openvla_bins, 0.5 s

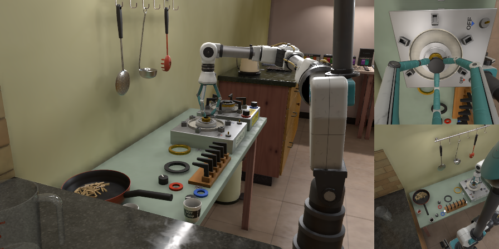R 92 -53 1576, -2 95 31, 58 26 -77, 38, tips 0 -26 199, 22 12 199, -21 13 199. Camera 1357, 1 -95 -31

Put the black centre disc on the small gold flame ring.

128 128 128 128 128 128 33 128 128 128 128 128 128 128 128 128
